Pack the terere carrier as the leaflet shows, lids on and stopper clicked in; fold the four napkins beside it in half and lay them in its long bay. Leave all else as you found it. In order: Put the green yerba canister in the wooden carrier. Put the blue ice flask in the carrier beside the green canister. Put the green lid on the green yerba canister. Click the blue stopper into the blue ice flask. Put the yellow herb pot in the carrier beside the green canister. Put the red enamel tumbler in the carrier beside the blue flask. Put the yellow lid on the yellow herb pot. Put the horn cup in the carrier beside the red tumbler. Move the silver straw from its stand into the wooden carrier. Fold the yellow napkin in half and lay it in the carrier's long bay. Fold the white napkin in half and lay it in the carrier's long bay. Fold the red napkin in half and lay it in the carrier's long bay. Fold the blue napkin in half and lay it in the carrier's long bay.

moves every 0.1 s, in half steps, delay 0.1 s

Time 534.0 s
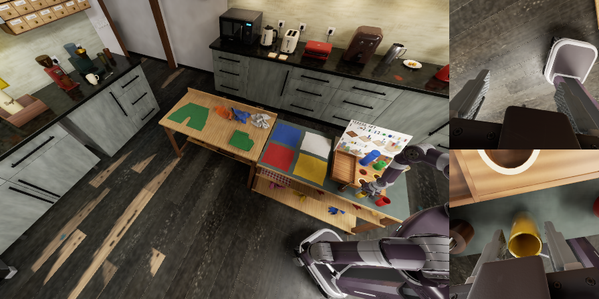C555 R743810360500600500589500454056e741683370 L586739262500600500588500547094e629628258

hold
R502498499501500502494
hold
R502498499500500500494
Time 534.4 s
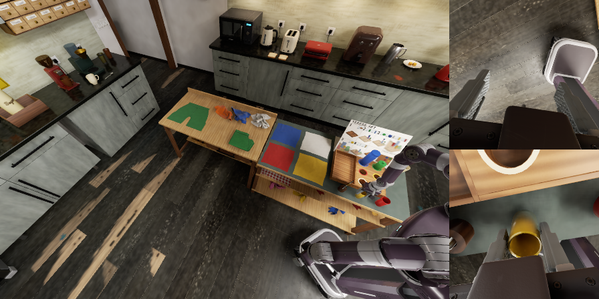C555 R743810360500600500589500455044e741683370 L586739262500600500588500547094e629628258

hold
R500500500500500500494
hold
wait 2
R502488499
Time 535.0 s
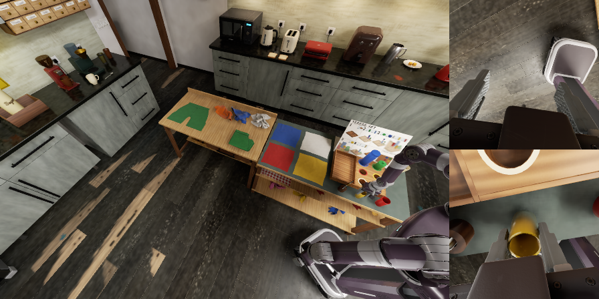C555 R743810360500600500589500455041e741683370 L586739262500600500588500547094e629628258

R502474499
R501456497
R501444497
R504442500
